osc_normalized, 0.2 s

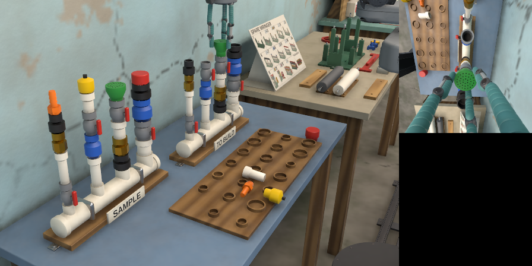R 675 155 1110, -1 1 -100, 71 71 0, 52. Base. Camera -55 1526 1504, 46 -78 -43, -86 -51 0

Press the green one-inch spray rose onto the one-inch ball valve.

[-0.004, 0.001, -0.075, 0.007, -0.011, 0.000, 0.33, 0.000, 0.000, 0.000]
